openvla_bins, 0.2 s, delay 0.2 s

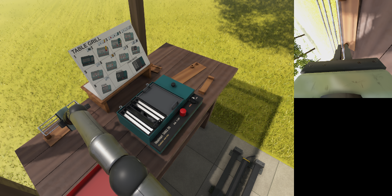R -430 125 805, -65 27 71, 59 77 23, 9. Base. Camera 775, -7 -66 -75

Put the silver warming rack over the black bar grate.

127 129 129 128 127 127 23 128 128 128
